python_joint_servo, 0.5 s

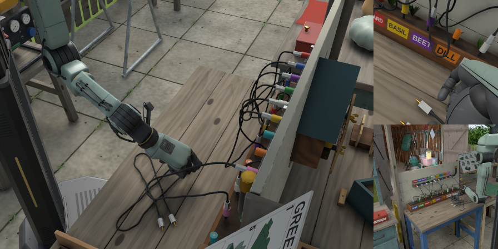R joints 65 0 91 29 -62 -27, 387 -372 33, 17 17 -97, 76 -64 2, 25, tips 22 26 128, 22 87 130, 8 52 89, -13 49 79. Torso joints 822. Base. Camera 163 -1175 980, 21 70 -68, 96 -29 0
arm.servo_j([1.132, 0.007, 1.584, 0.506, -1.088, -0.475])
arm.gripper.move(0.025)
arm.move_thumb(0.022, 0.026, 0.128)
arm.move_index(0.022, 0.087, 0.130)
arm.move_middle(0.008, 0.052, 0.089)
arm.move_ring(-0.013, 0.049, 0.079)
torso.move(0.822)
base.move(0.000, 0.000, 0.000)

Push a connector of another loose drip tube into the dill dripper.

arm.servo_j([1.140, 0.053, 1.426, 0.581, -1.008, -0.533])
arm.gripper.move(0.015)
arm.move_thumb(0.022, 0.031, 0.128)
arm.move_index(0.023, 0.078, 0.130)
arm.move_ring(-0.014, 0.049, 0.079)
